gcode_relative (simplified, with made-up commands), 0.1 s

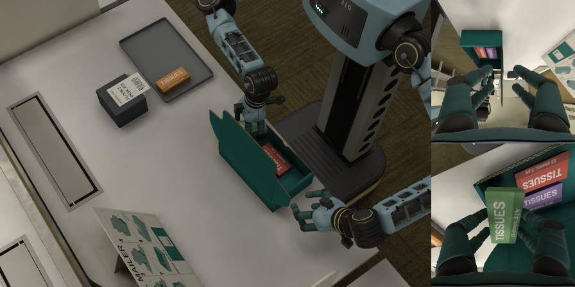R 401 14 861, 13 -5 -99, 31 95 -1, 44, tips 19 -28 131, 19 32 131, -19 31 131, -19 -29 131. L 458 334 965, 9 -70 -71, 100 9 3, 32, tips 19 24 131, 19 -24 131, -19 -24 131, -19 24 131. Base. Camera 948 687 2316, -27 -41 -87, -82 57 -2

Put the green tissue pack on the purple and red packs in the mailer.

T1 G91 G1 X-0.1 Y23.4 Z-1.9 A0.1 B-0.3 C3.7 S29.6
T2 G91 G1 X0.0 Y0.0 Z0.0 A0.0 B0.0 C0.0 S32.7
